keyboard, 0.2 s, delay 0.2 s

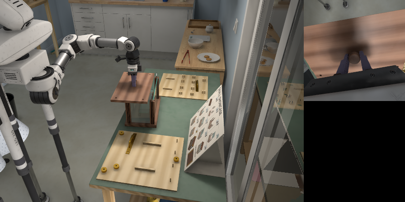R -107 691 1246, 0 100 -1, 4 1 100, 31. Base. Camera 965, -1 55 84, 100 1 0

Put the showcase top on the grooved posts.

> a1 f5 w3 x31
